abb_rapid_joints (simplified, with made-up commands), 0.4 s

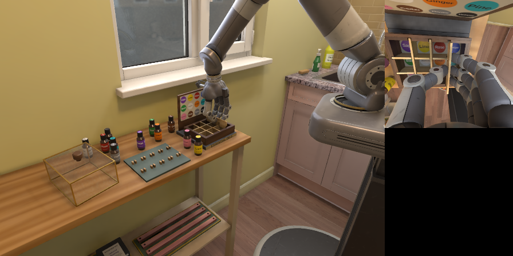R joints -34 37 -32 111 7 47 83, 553 35 79, -3 -11 -99, -23 -97 12, 0, tips 0 -12 175, 30 10 178, 0 10 177, -30 9 178. Torso joints 818. Base. Camera 64 930 543, 51 -73 -45, -83 -56 -1
MoveAbsJ [-33.6,36.9,-31.9,111.3,6.8,46.9,83.0], v10, fine, tool0;
g_MoveTo 0.0;
Set_thumb [0.0,-12.1,175.1];
Set_index [30.3,9.7,177.7];
Set_middle [0.0,9.5,177.4];
Set_ring [-30.3,9.0,177.5];
Set_torso [817.6];
Set_base [0.0,0.0,0.0];

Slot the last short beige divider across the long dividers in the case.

MoveAbsJ [-33.1,38.0,-31.1,111.6,8.4,44.6,83.1], v40, fine, tool0;
Set_thumb [0.0,4.9,166.3];
Set_index [30.3,-0.3,173.7];
Set_middle [0.0,1.6,174.3];
Set_ring [-30.3,0.2,173.6];
